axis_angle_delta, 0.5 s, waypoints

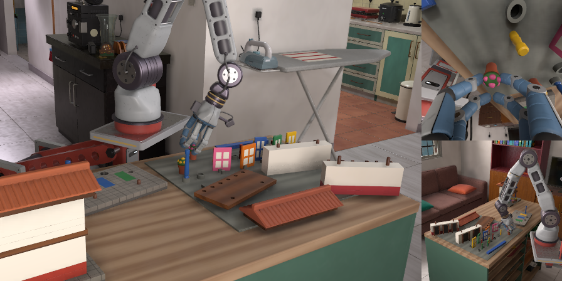R 538 -105 50, -36 -30 -88, 64 -77 1, 24, tips 18 -20 146, 18 20 146, -18 9 143, -18 -9 142. Base. Camera 1217 -1428 603, -39 86 -34, 90 43 5

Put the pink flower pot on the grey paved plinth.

position: 0.0 0.0 1.3; rotation: 0.09 -0.03 1.00 0.5; gripper: 1.1; thumb: 0.0 0.1 0.0; index: 0.0 -0.3 -0.1; middle: 0.0 1.0 0.4; ring: 0.0 -1.0 0.4
base: 0.0 0.0 0.0
